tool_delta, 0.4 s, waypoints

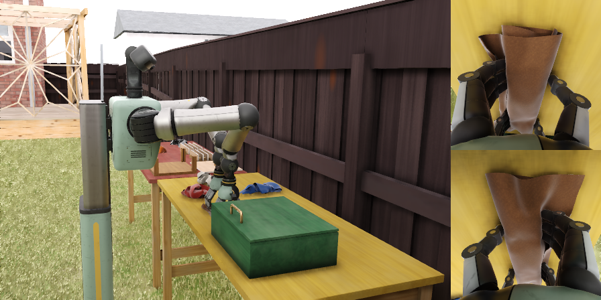R 19 614 1748, -2 100 0, -95 -1 -31, 61, tips 0 -45 145, 23 33 146, 0 34 147, -23 34 147. L -22 613 1886, -2 100 0, 95 2 32, 69, tips 0 48 145, 23 -38 147, 0 -39 147, -23 -40 146. Base. Camera 634, 0 18 98, 100 -1 0

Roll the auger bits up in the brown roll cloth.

R499500497501501500485t500511499i500496499m500493499r500494499 L501500497500500500485t500490499i500505499m500506499r500506499 B500500499
